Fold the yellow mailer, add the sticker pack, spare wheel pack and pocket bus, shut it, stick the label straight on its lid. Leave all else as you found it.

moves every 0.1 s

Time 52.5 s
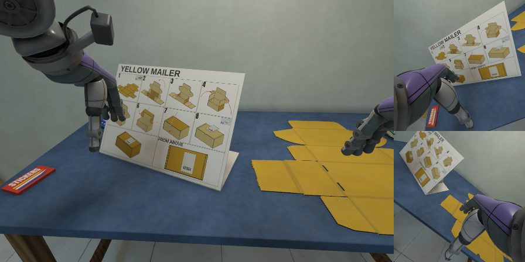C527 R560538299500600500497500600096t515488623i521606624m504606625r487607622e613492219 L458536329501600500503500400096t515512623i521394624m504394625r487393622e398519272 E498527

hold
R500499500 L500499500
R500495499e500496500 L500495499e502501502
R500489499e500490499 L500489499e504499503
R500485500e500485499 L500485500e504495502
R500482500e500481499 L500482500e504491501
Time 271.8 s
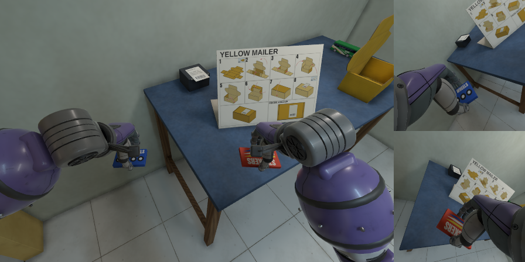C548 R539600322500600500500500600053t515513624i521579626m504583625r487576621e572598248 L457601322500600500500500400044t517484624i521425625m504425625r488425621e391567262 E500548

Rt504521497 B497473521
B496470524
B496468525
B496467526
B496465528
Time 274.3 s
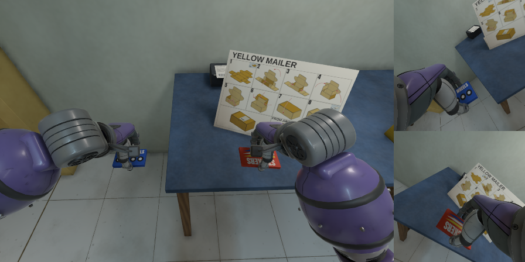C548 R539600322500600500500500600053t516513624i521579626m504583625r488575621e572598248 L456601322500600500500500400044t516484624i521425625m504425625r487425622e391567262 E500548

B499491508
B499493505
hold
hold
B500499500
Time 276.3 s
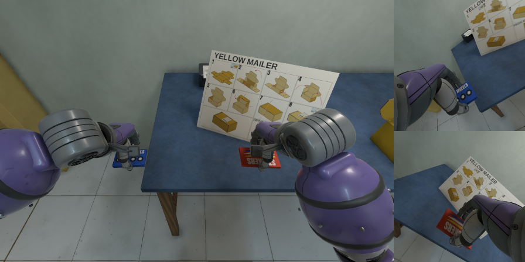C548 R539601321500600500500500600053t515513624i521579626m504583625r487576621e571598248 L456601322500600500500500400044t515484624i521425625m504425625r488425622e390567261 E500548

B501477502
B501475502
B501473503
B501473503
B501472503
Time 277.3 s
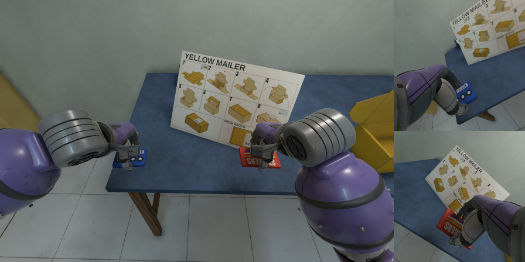C548 R539601322500600500500500600053t515513624i521579626m504583625r487576621e571598248 L456601322500600500500500400044t515484624i521425625m504425625r488425622e389567261 E500548

B501465503
B501464503
B501464503
B501464504
B501463504
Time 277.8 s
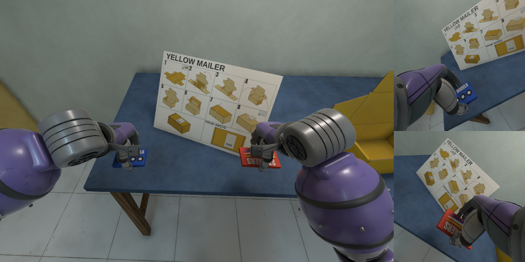C548 R539600322500600500500500600053t515513624i521579626m504583625r487576621e571598248 L456601322500600500500500400044t515484624i521425625m504425625r488425622e390567261 E500548

B501462504
B501461503
B501462503
B501461504
B501460504
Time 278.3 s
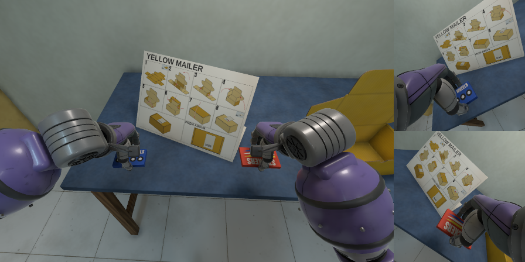C548 R539600322500600500500500600053t515513624i521579626m504583625r487576621e571598248 L457601322500600500500500400044t515484624i521425625m504425625r488425622e390567261 E500548

Lt502477496i499513498 B501460504
B501460504
B502459504
B502460503
Rt503521497r500499500 B501459504
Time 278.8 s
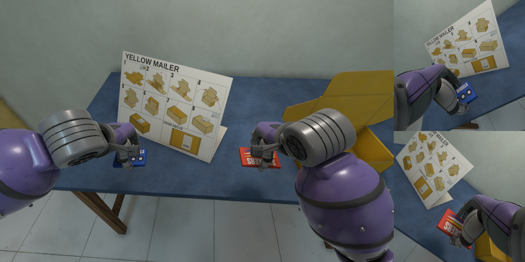C548 R539601322500600500500500600053t515513624i521579626m504583625r487576621e570598248 L456601322500600500500500400044t517484624i521424626m504425625r488425622e389567261 E500548

B501459504
B501460504
B501459504
Lt500478495i500514497r500503499 B501459504
B501459504
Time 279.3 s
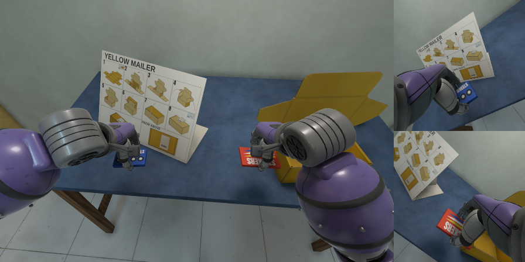C548 R539600322500600500500500600053t516513624i521579626m504583625r487575621e573598248 L457601322500600500500500400044t516484624i521424626m504425625r488425622e392567261 E500548

B501460503
B502460503
B502461504
B501461504
B501461504
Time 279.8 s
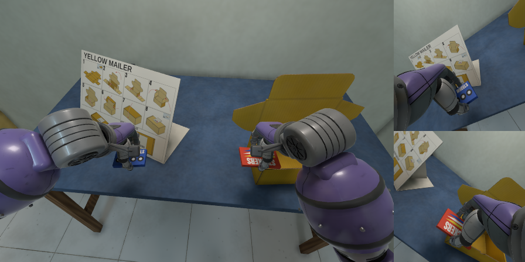C548 R539601321500600500500500600053t516513624i521579626m504583625r487575621e571598248 L456601322500600500500500400044t516484624i521425625m504425625r488426622e389567261 E500548

B501461504
B501461504
Lt499477495r500502500 B501463503
B501464503
R499500500 B501464503
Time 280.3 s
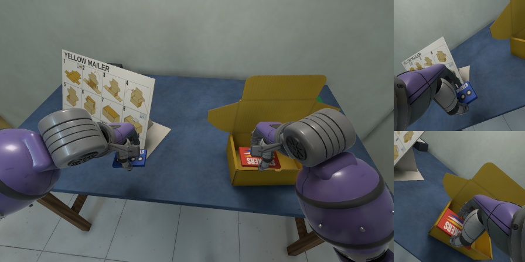C548 R539600322500600500500500600053t516513624i521579626m504583625r487575621e571598248 L456601322500600500500500400044t515484624i521425625m504425625r488425622e390567261 E500548

B501465504
B501465504
B501466503
B501467503
B501468503
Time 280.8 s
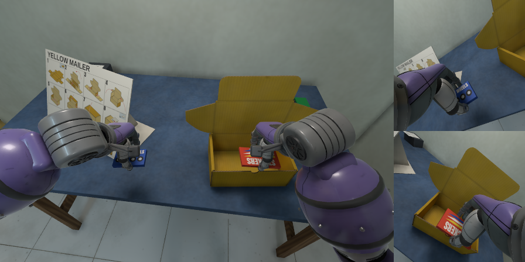C548 R539601322500600500500500600053t516513624i521579626m504583625r487575621e571598248 L456601322500600500500500400044t515484624i521425625m504425625r488425622e390567261 E500548

B501469503
B501471503
B501471503
B501472502
B501474502
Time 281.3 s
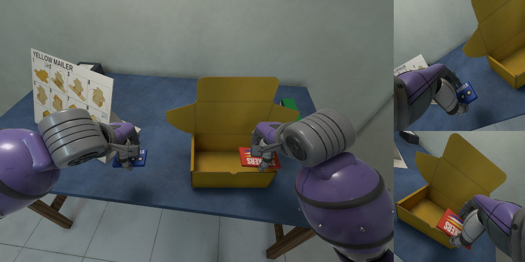C548 R539601322500600500500500600053t516513624i521579626m504583625r487575621e572598248 L456601322500600500500500400044t515484624i521425625m504425625r488425622e391567261 E500548

B501475502
B501476503
B500477502
B500478502
B501479502
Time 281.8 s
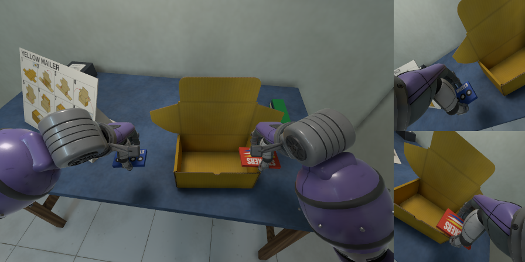C548 R539601322500600500500500600053t516513624i521579626m504583625r487575621e571598248 L456601322500600500500500400044t515484624i521425625m504425625r488425622e390567261 E500548

B501481502
B500483502
B500484502
B501485501
B501486501
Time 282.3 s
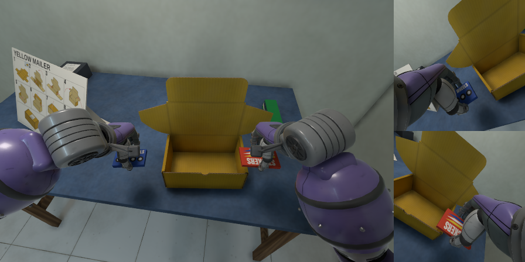C548 R539601322500600500500500600053t516513624i521579626m504583625r487575621e572598248 L456601322500600500500500400044t515484624i521425625m504425625r488425622e391567261 E500548

B500488501
B500489501
Lt501477496i500513498r500504499 B500490501
B500492501
B500494500
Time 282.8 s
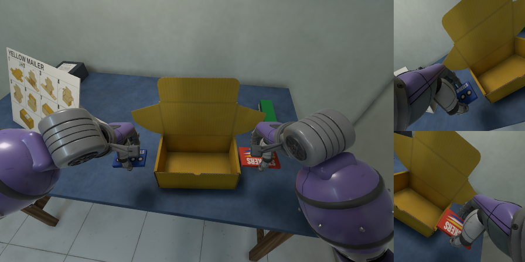C548 R539601322500600500500500600053t516513624i521579626m504583625r487575621e572598248 L456601322500600500500500400044t515484625i522425626m504425625r487425622e391567261 E500548

B500495500
B500496500
hold
hold
hold
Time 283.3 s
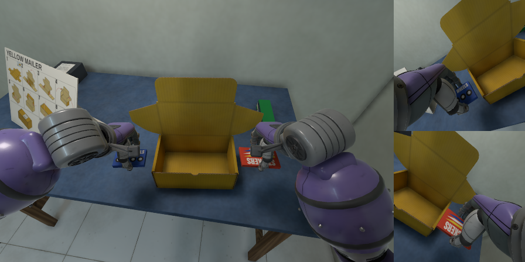C548 R539601322500600500500500600053t516513624i521579626m504583625r487575621e573598248 L456601322500600500500500400044t515484625i522425626m504425625r487425622e391567261 E500548

hold
hold
R480505508t501520497
R459510516500501500500
R451512518
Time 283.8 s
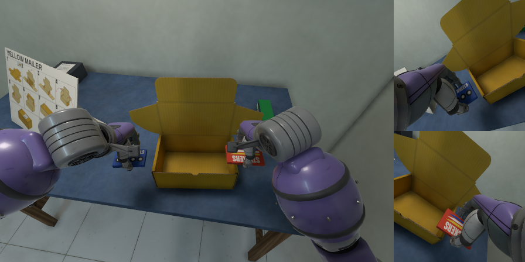C548 R530603325500600500501500600053t515513624i521579626m504583625r487576621e566599252 L456601322500600500500500400044t515484625i522425626m504425625r487425622e391567261 E500548

R452513518500501500500e474498520
R455514517e487492525
R460518517e495489525
R477530515e500495510
R492541513e503502495
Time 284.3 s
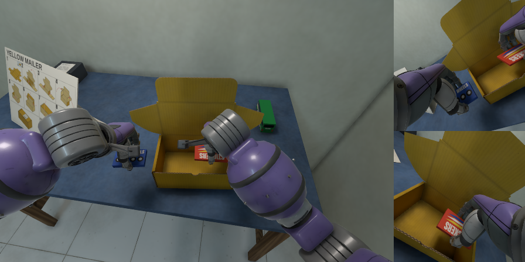C548 R509616335501600499502501600053t515513624i521579626m504583625r487576621e559595263 L456601322500600500500500400044t515484625i522425626m504425625r487425622e392567261 E500548

R500543506e504506487
R501540501e503506486 Lt502477495r500503500
R501539500e502506487
R501537500e501505489
R501526499e500503492
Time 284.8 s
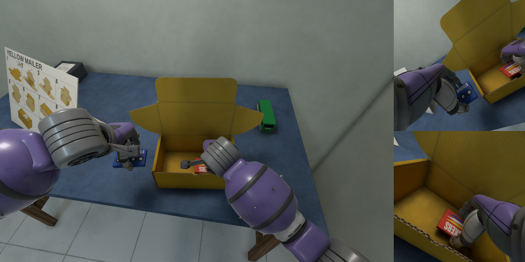C548 R509637336500600499502501600053t515513624i521579626m504583625r487576621e559598257 L456601322500600500500500400044t516484624i522425626m504425625r487425622e391567261 E500548

R501515499e500502495
R500510500501501500500t503521497e500501497
R500510500
hold
hold
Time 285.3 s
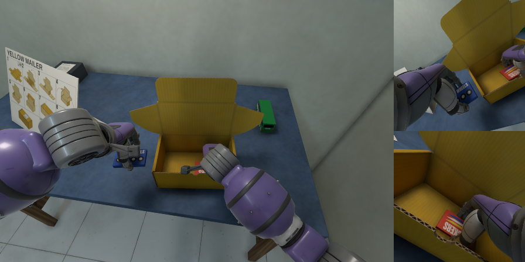C548 R509640337501600501502499600053t516513624i521579626m504583625r487575621e559599256 L456601322500600500500500400044t516484624i522425626m504425625r487425622e391567261 E500548

R500504499
hold
Rt501516498i499486498
Rt500505500i500495500 Lt500477495r501504499
R501504499t500499500i500501500m500501500r500501500
Rt500499500i500501500m500502500r500502500
Rt500499500i500502500m500503500r500503500
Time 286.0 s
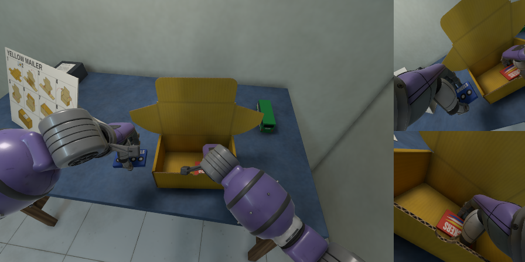C548 R509640337501600501502499600058t516510625i521581626m504584625r487575620e559599256 L456601322500600500500500400044t516484624i522425626m504425625r488426622e391567261 E500548

Rt500498500i500502500m500503500r500504501
Rt500494500i500506500m500505500r500509501
Ri500507499m500506500r500514502
Rm500503500r500516502
Rt499498500
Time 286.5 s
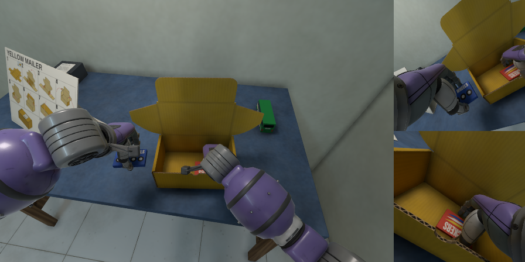C548 R509641337500600501502499600069t516506625i521589625m504590625r487592622e559599256 L456601322500600500500500400044t516484624i522425626m504425625r488426622e391567261 E500548

Rt499498500m500499500r500501500
Rt499497499r500497500
hold
Rt499497500
R500498499t499500500
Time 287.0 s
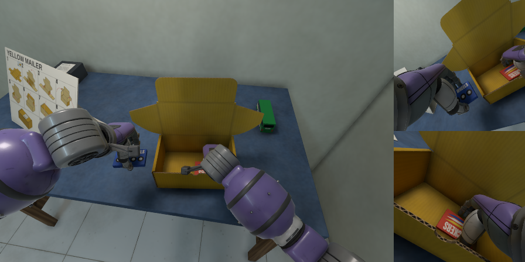C548 R509641337500600501502499600072t515503624i521589625m504590625r488590622e559599256 L456601322500600500500500400044t516484624i522425626m504425625r488426622e391567261 E500548

R500481499t500501501m500498501
R500462500t500501500m500499500 Lt499477495r500503499
R500454498
R501453496m500501500
R503454494500499500500e503493513
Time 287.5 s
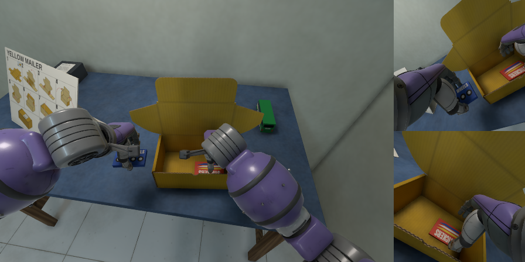C548 R509620335500600501502499600070t515504624i521589625m504589625r488590622e559597259 L456601322500600500500500400044t515484624i522425626m504425625r488425621e391567261 E500548

R507457493501498501500e508494510
R522467492506496503500e526497494
R537478491511494505500
R545482490513492506500
R545483490513492506500
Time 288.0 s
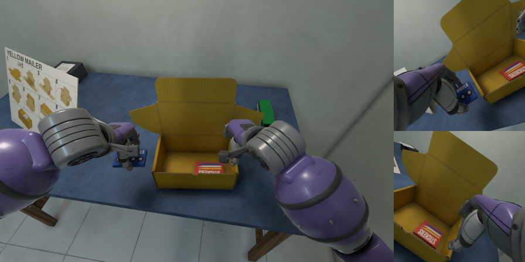C548 R525605331491598517493482598071t515504624i521589625m504590625r488590622e576595252 L456601322500600500500500400044t515484624i522425626m504425625r488425621e391567261 E500548

R545483490514492506500
R544483490514492506500
R545483490513492506500
R546483490513492506500
R545483491514492507500
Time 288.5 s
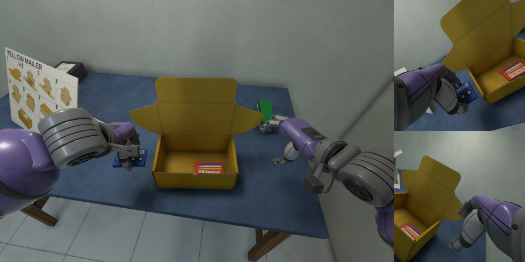C548 R547595326478590537482459589071t515504624i521589625m504590625r487590622e605579227 L456601322500600500500500400044t515484624i522425626m504425625r488425621e391567261 E500548

R541485492513493506500
R526490495508496504500 Lr500502500
R509497499
R502501501500500500500
hold
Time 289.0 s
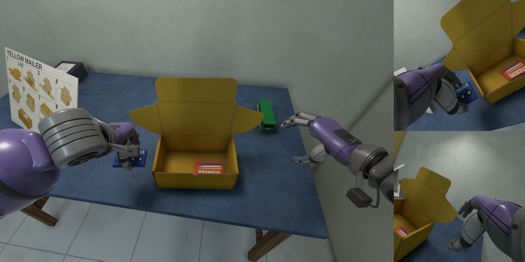C548 R558591324470583546479447582071t515504624i521589625m504590625r487590622e614565217 L456601322500600500500500400044t515484624i522425626m504424625r488424622e391567261 E500548

hold
hold
hold
L519505509
L539510517500501500500
L548513521500502500500
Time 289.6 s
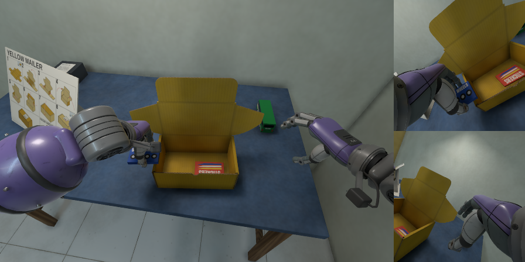C548 R558591324470584546479447582071t515504624i521589625m504590625r487590622e614565217 L467604326500600500499500400044t515484624i522425626m504424625r488424622e399572267 E500548

L547513521t502477495
L542515520501501500500
L536519519501501500500e533509517
L521530515e519508506
L508541512
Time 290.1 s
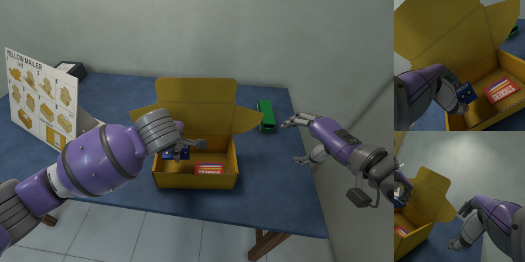C548 R558591324470584546479447582071t515504624i521589625m504590625r487590622e614565217 L485616336499600500498500400044t516484624i522424626m504424625r488425622e418579277 E500548

L500543506
L499539501
L499538499
L499535500
L500526500
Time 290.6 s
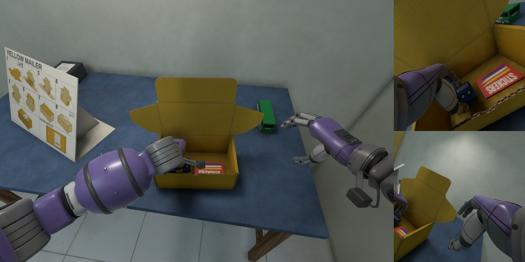C548 R558591324470583546479447582071t515504624i521589625m504590625r487590622e614565217 L485635337500600500498500400044t516484624i522424626m504424625r488425622e421585271 E500548

L500515499
L499510499
L499509500e500499500
L500506500
hold
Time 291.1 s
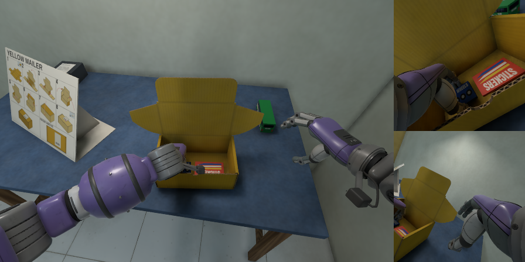C548 R558591324470583546479447582071t515504624i521589625m504590625r487590622e614565217 L485641338500600501498501400044t516484624i522425626m504424625r488425622e421586271 E500548

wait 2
Lt501483497i499510498m500505499
Lt500494500i500503500m500502500r500501500
Lt500501500i500499500m500499500r500499500
Lt500501500i500499500m500499500r500498500
Lt500501500i500498500m500498500r500498500
Lt500502500i500497500m500497500r500497500
Lt500505500i500492500m500494500r500494500
Lt500508500i500489500m500493500r500492500
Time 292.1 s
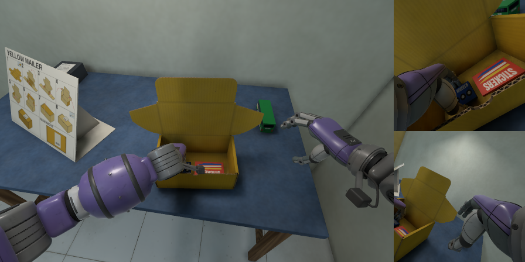C548 R558591324470583546479447582071t515504624i521589625m504590625r487590622e614565217 L485641337500600501498501400054t516488625i521420625m504419625r488419622e421586270 E500548

Lt500508500i500489500
Lt499506499i499492499m500497500
Lm500498500
Li500499500m500497501
Lt500499501i500503501m500497501
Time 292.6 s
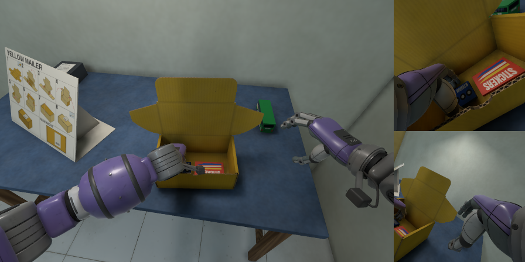C548 R558591324470583546479447582071t515504624i521589625m504590625r487590622e614565217 L485641337500600501498501400067t515495624i521410625m504416625r488414622e421586270 E500548

Lt500497501i500504501
L499499500
L499482500t500494500m500500501
L500463500t501488500i500505500m500504500
L500454499t501481498i500509499m500506499
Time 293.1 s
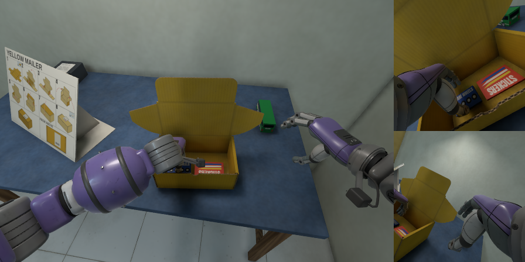C548 R558591324470583546479447582071t515504624i521589625m504590625r487590622e614565217 L485633337500600501498501400057t515488625i521415626m504416626r488414622e420584272 E500548

L500455496t500504500i500499500m500499500e493487512
L499455495i500496500
L496458493501501500500
L481466492506504497500
L465477491510506495500
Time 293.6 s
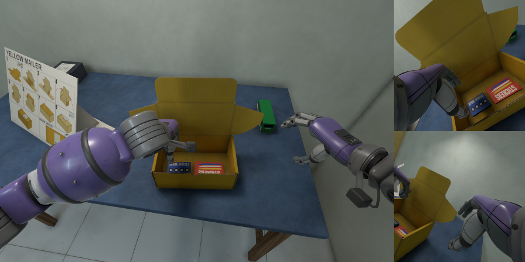C548 R558591324470583546479447582071t515504624i521589625m504590625r487590622e614565217 L479609334503600507494507400061t515491625i521415625m504415626r488414622e412578274 E500548

L457482489513507494500
L458483489514507493500e445474458
R500500500 L459482490513507493500
L458482491513507493500
L458483491514507493500
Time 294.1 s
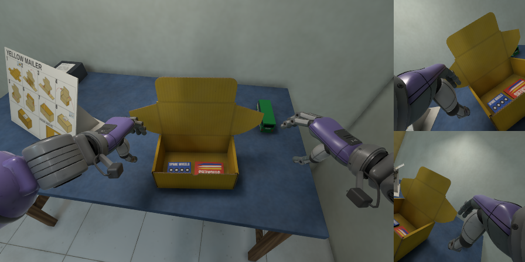C548 R558591324470583546479447582071t515504624i521589625m504590625r487590622e614565217 L459599330516595528484531406062t515492625i521415625m504415626r488414622e384563251 E500548

L458483491514507494500
L465486492512506495500
L473489494509505495500
L475490495508504496500
L482493496506504497500
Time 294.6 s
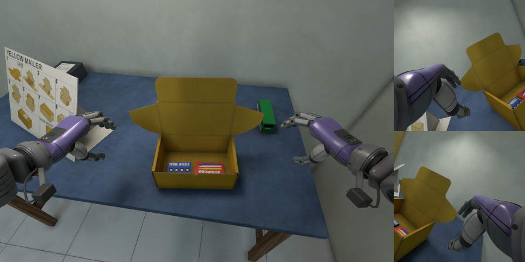C548 R558591324470583546479447582071t515504624i521589625m504590625r487590622e614565217 L441591326529585545478551417062t515492625i521415625m504415626r488414622e373538234 E500548

L493498497
hold
hold
R501500500500499499500
R506501502500496494500t500497500i500503500m500503500r500503500
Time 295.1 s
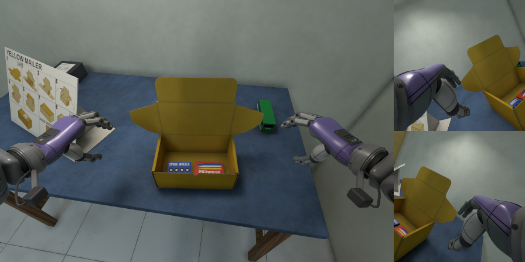C548 R558591324471584546477447582071t515504624i521590625m504590625r487590622e615565217 L440591325531583546477553418062t515492625i521415625m504415626r488414622e372535233 E500548

R512503503499492489500
R515504504499490487500
R515503504499489487500
R515503504499489487500
R514503504499490486500
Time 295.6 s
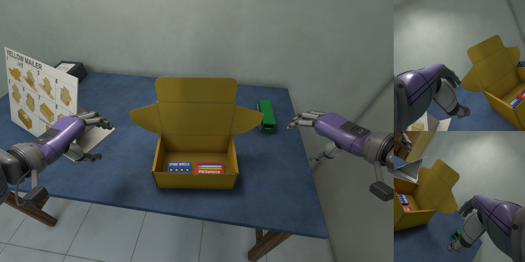C548 R566592326482590541452456576076t515501624i521592625m504592625r487593622e624539228 L440591325531583546477553418062t515492625i521415625m504415626r488414622e372535233 E500548

R514503504499490486500e503448528
R514503504499490487500e497448528
R515503504499489487500
R514504503499489487500
R514503503499490487500
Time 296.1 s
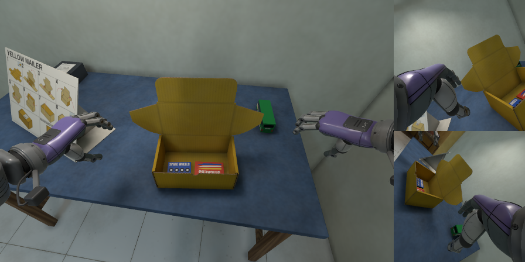C548 R575595328500593537427474563076t515501624i521592625m504592625r487593622e622514242 L440591326531583546477553418062t515492625i521415625m504415626r488414622e372536233 E500548

R514503504499490487500
R514504504499490486500
R514504504499490486500
R514504503499490487500
R514503503499490488500
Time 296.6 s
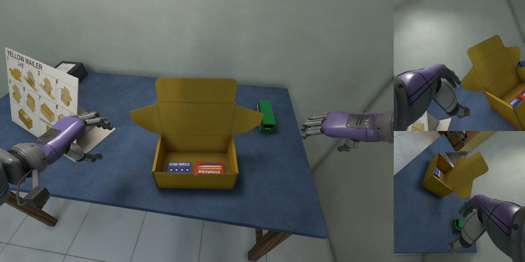C548 R583597330514592537413493549076t515501624i521592625m504592625r487593622e614500254 L440591326531583546477553418062t515492625i521415625m504415626r488414622e372536233 E500548

R509502502500494492500
R503501500500498497500
hold
R500499500
hold
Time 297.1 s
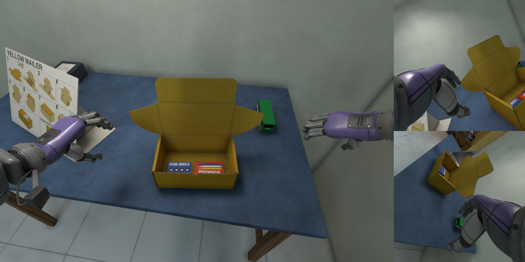C548 R585597330518591538410500544076t515501624i521592625m504592625r487593622e612497257 L440591326531583546477553418062t515492625i521415625m504415626r488414622e372536234 E500548

B500497504
B499491511
B499485519
B499479526
B499474532
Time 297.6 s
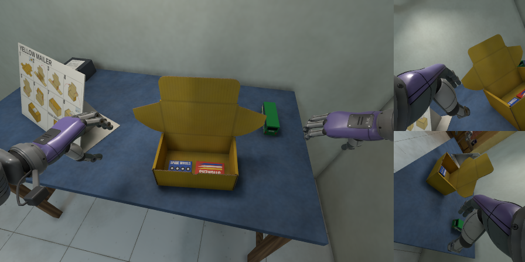C548 R585597331519591538410500544076t515501624i521592625m504592625r487593622e611497256 L440591326531583546477553418062t515492625i521415625m504415626r488414622e371536235 E500548

B498470538
B498468541
B499466543
B499465544
B498466543
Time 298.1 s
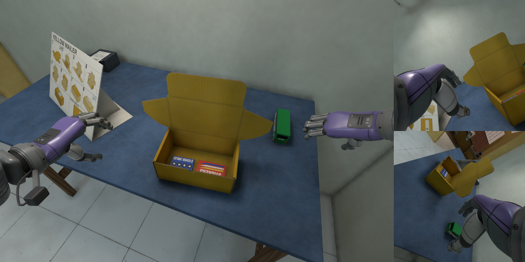C548 R585597330519591538410500544076t515501624i521592625m504592625r487593622e610497255 L440591326531583546477553418062t515492625i521415625m504415626r488414622e371536236 E500548

B498468542
B499472537
B499476531
B499480525
B499486518
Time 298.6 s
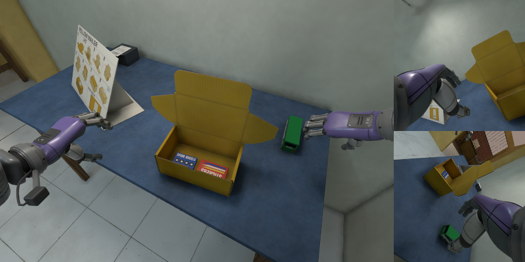C548 R585597331518591538410500544076t515501624i521592625m504592625r487593622e611497256 L440591326531583546477553418062t515492625i521415625m504415626r488414622e371536234 E500548

L499500500 B499492511
hold
hold
hold
hold
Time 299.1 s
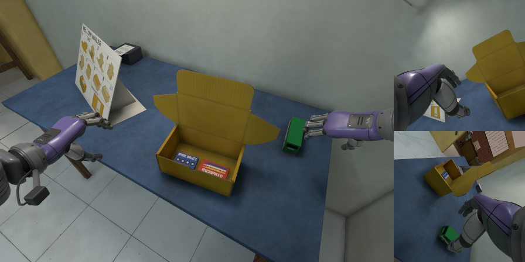C548 R585597330519591538410500544076t515501624i521592625m504592625r487593622e612497257 L440591326531583546477553418062t515492625i521415625m504415626r488414622e373536233 E500548

hold
hold
R502498502501501500500
R508495506503503499500
R515491510506506499500
